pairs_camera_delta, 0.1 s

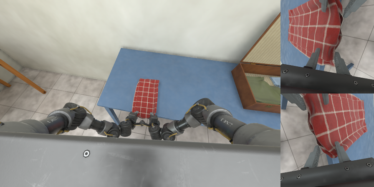R 83 180 875, -5 -27 96, 13 -96 -27, 43. L -28 168 879, 30 -21 93, -13 96 26, 40. Base. Head 3 60. Camera 856, 0 -50 -87

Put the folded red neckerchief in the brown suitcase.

R: position x=-1 y=-2 z=+8 rotation rx=+0.5 ry=-1.0 rz=-0.2 grip=+23 | L: position x=+0 y=+0 z=+0 | base forward=+0 left=+0 turn_left=+0.0
